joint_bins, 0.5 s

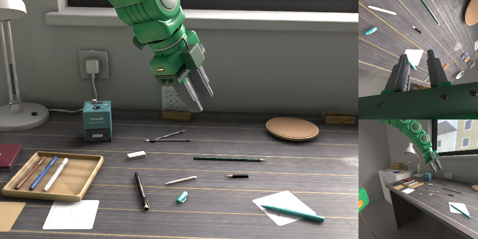R joints -12 9 -24 24 32 12 94, 669 266 200, 46 -12 -88, 86 30 42, 32. Camera 182 -304 489, 56 72 -41, 80 -61 1

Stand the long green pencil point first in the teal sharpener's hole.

181 144 99 98 76 150 131 86
